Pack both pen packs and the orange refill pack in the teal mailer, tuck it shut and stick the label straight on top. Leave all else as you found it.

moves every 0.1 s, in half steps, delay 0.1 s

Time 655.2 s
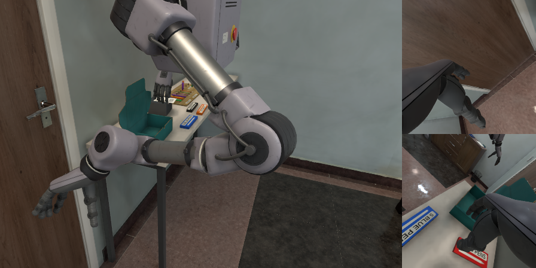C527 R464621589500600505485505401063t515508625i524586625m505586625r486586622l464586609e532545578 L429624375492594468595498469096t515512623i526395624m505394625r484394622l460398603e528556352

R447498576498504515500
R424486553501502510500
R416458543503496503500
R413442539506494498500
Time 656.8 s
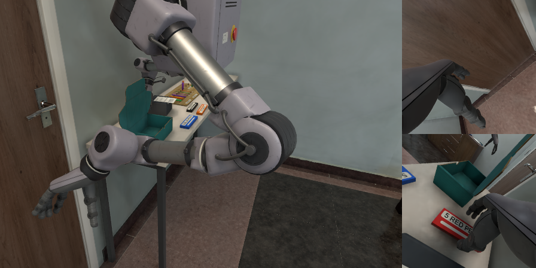C527 R437646592500600500486500401063t515508625i524586625m505586625r486586622l464586609e487573559 L429624374492594468595498469096t515512623i526395624m505394625r484394622l460398603e528556352

hold
hold
hold
R500518500
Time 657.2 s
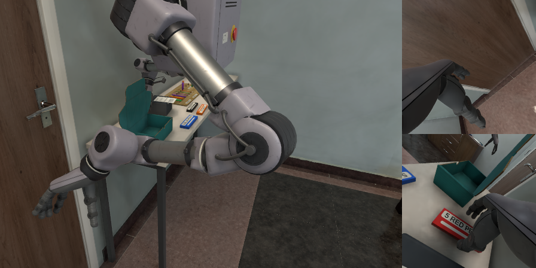C527 R437645592500600500486500401063t515508625i524586625m505586625r486586622l464586609e486573559 L429624375492594468595498469096t515512623i526395624m505394625r484394622l460398603e528556352

R500536500
R499544498
R500536500
R500522500
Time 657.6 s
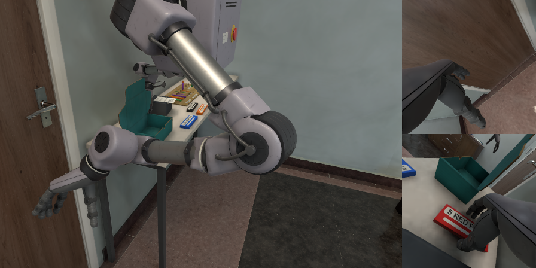C527 R437653591500600500486500401063t515508625i524586625m505586625r486586622l464586609e479571558 L429624375492594468595498469096t515512623i526395624m505394625r484394622l460398603e528556352

hold
hold
hold
Rt500503500i500497500m500497500r500497500l501496500
Rt500504500i500495500m500495500r500495500l501495500
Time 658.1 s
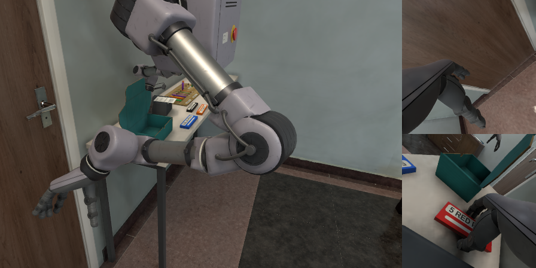C527 R437654591500600500486500401062t515508625i524585625m505585625r486585622l464585609e478571558 L429624375492594468595498469096t515512623i526395624m505394625r484394622l460398603e528556352

Rt500504500m500495500l501495500
Rt500504500i500495500m500495500r500495500l501496500
Rt500504500i500495500m500495500r500495500l501495500
Rt500504500i500495500m500495500r500495500
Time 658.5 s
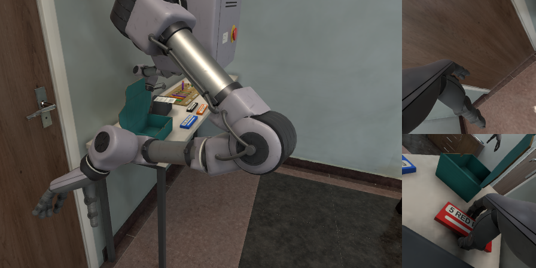C527 R437654591500600500486500401050t515513625i523579625m505579625r486579622l465578609e478571558 L429624375492594468595498469096t515512623i526395624m505394625r484394622l460398603e528556352

Rt500504500i500495500m500495500r500495500l501496500
Rt500499500i500495500m500495500r500495500l501496500
Rt500503500i500499500m500500499r500495500l501496500
Rt500509499i500498499m500500499r500499500
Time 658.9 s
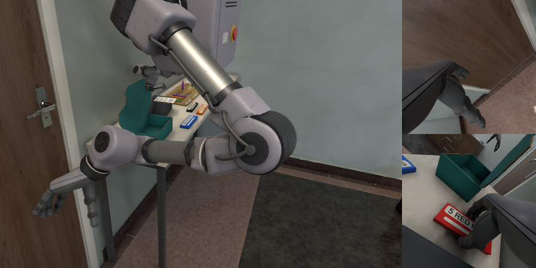C527 R437654591500600500486500401048t515512625i523575626m505575625r487574622l466573609e478571558 L429624375492594468595498469096t515512623i526395624m505394625r484394622l460398603e528556352

Rt500515498i500497499m500500499r500499500
Ri500496499m500498500r500498499
Ri500493499m500496499l500498500
Rr500497499
Rr500498499
Rm500496500
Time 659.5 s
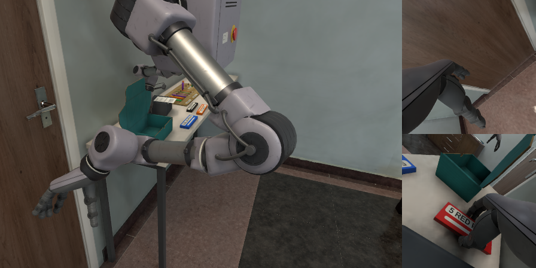C527 R437654592500600500486500401045t515515624i523576625m505576625r487575622l467570609e478571558 L429624375492594468595498469096t515512623i526395624m505394625r484394622l460398603e528556352

hold
R499484502
R499454504
R499424511503506497500
R499408519507512494500
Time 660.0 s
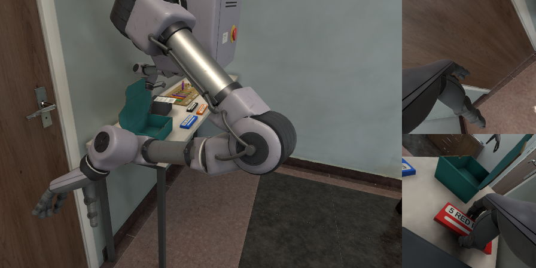C527 R437648592500600501485501401045t515515624i523576625m505576625r487575621l467570609e486573559 L429624375492594468595498469096t515512623i526395624m505394625r484394622l460398603e528556352

R495398526508518491500
R495390533509524489500
R499394532513526486500
R507402525516528483500r500499500
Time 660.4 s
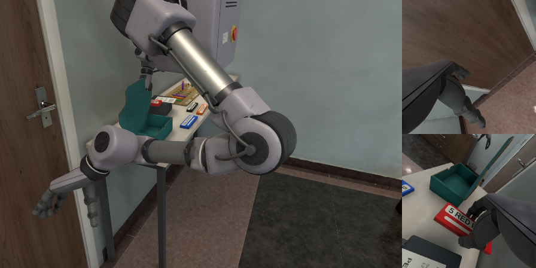C527 R436627598507599507472509404045t515515624i523576625m505575625r487575621l467570609e495569566 L429624375492594468595498469096t515512623i526395624m505394625r484394622l460398603e528556352

R515412516518530482500
R522424510518532484500
R526440503518530484500
R527452499518530484500
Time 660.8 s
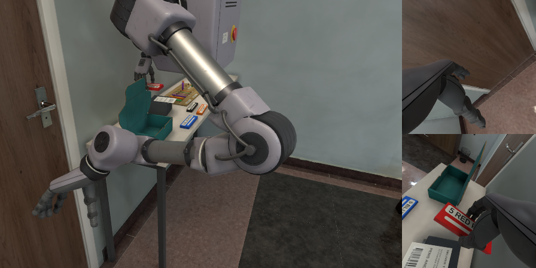C527 R440609601521596517455525414045t515515624i523576625m505576625r487576622l467570609e504564571 L429624375492594468595498469096t515512623i526395624m505394625r484394622l460398603e528556352

R527462492518530484500
R528472490521530486500
R531480485521530488500
R532488480522530490500
